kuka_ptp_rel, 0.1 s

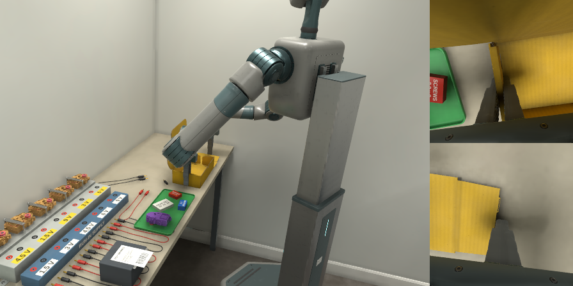R joints 38 11 -50 65 35 -87 10, 630 -108 22, 0 0 -100, 46 -89 0, 0. L joints 23 39 -57 104 41 -82 79, 453 231 21, 2 -4 -100, 46 -89 4, 9. Torso joints 934. Base. Camera -668 1284 860, 62 -69 -38, -72 -69 7

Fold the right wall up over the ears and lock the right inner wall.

R: PTP_REL {A1 0.03, A2 0.07, A3 0.04, A4 0.81, A5 0.01, A6 -0.68, A7 0.38}
L: PTP_REL {A1 0.11, A2 -0.15, A3 -0.13, A4 -0.01, A5 -0.25, A6 -0.39, A7 0.18}
L: GRIP(0.0)
